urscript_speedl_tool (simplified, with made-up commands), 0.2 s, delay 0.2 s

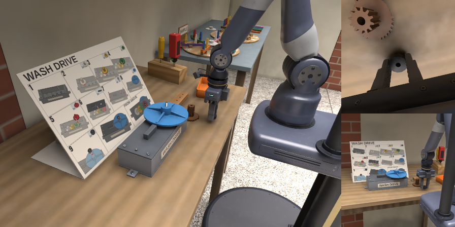R 175 470 790, 0 100 0, 42 0 91, 29. Base. Camera 493, 2 51 86, 100 -4 0

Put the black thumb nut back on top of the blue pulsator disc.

speedl(in_tool([0.061, -0.074, -0.145, 0.00, 0.01, -1.18]), a=5)
rq_move(255)
set_base([0.000, 0.000, 0.00])
